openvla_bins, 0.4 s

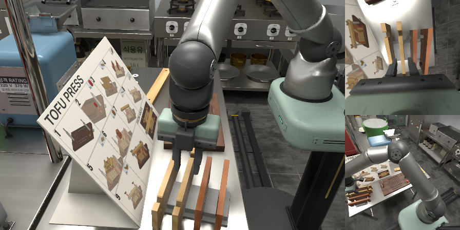R 30 105 590, -1 84 55, 97 14 -20, 29. Camera 522, 1 -84 -55

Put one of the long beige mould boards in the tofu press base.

128 151 143 128 128 128 68
